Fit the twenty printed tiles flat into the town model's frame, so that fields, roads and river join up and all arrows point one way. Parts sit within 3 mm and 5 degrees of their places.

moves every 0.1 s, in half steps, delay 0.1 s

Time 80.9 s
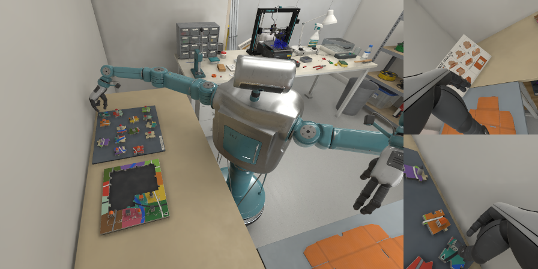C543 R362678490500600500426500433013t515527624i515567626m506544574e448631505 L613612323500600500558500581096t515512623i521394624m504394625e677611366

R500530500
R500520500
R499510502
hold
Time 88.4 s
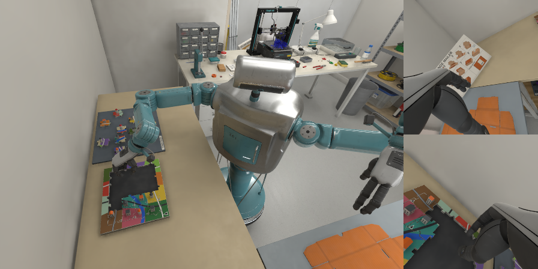C543 R432670376498600500404498473013t515527625i515567625m507543571e441634451 L613612323500600500558500581096t515512623i521394624m504394625e678611366

R491502628m499500502e493490624
R492500626501502498500m500500502e504490630
R492502626
R490502625501502498500
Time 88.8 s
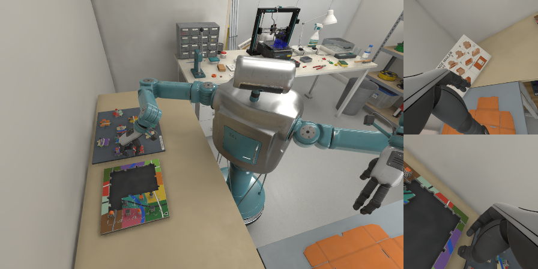C543 R430670403498600499403498474013t515527625i515567625m506543573e439633478 L613612323500600500558500581096t515512623i521394624m504394625e678611366

R489500627m500501501
R492500626503502499500
R492500626
R490500625501502498500
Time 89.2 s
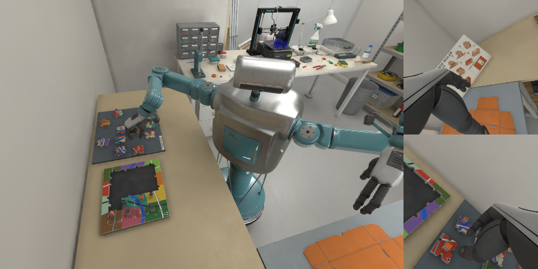C543 R428671430499600500403499475013t515527625i515567625m507544574e449630506 L613612323500600500558500581096t515512623i521394624m504394625e678611366

R490500625e605484612
R490500625501502498500
R492500626
R491500623500504500500
